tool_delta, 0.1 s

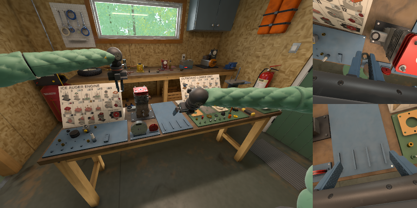R 170 392 562, -14 82 56, 97 0 25, 106. L -240 269 653, 0 100 -1, 97 0 25, 17. Base. Camera 517, 0 50 86, 100 0 0

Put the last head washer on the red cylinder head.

R500500500 L526547485500501500493 B500500500
